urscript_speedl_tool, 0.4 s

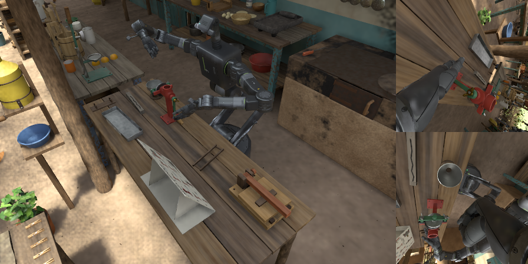R -345 841 1695, 37 34 -87, 26 86 44, 0, tips 21 44 80, 17 48 124, 6 44 75, -10 40 66, -22 39 60. L -161 971 1334, -59 1 80, 44 -83 34, 29, tips 61 -101 76, 27 -139 101, 5 -150 105, -17 -139 104, -40 -117 91. Base. Camera 1171, -3 67 74, 100 5 0

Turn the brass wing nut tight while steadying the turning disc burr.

speedl(in_tool([0.000, 0.000, 0.000, 0.00, 0.00, 0.00]), a=5) # right
rq_move(255) # right
set_thumb([0.000, 0.000, 0.000]) # right
set_index([0.000, 0.000, 0.000]) # right
set_middle([0.000, 0.000, 0.000]) # right
set_ring([0.000, 0.000, 0.000]) # right
set_little([0.000, 0.000, 0.000]) # right
speedl(in_tool([0.000, 0.000, 0.000, 0.00, 0.00, 0.00]), a=5) # left
rq_move(255) # left
set_thumb([-0.057, 0.104, 0.029]) # left
set_index([-0.023, 0.230, 0.066]) # left
set_middle([0.004, 0.256, -0.059]) # left
set_ring([0.017, 0.233, -0.055]) # left
set_little([0.039, 0.178, -0.013]) # left
set_base([0.000, 0.000, 0.000])
